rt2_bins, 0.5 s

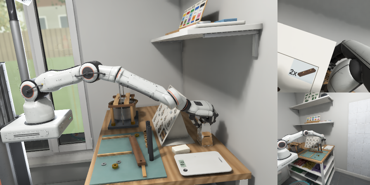R 963 -79 120, 27 37 -89, 96 -1 29, 42, tips 21 31 177, 34 96 178, 9 94 177, -14 58 85, -30 58 77. Base. Camera 589 -1141 554, 3 98 -21, 100 -5 -8

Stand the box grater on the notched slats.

0 125 124 160 127 129 126 203 128 128 128 128 128 128 128 128 128 128 130 125 127 129 125 128 128 128
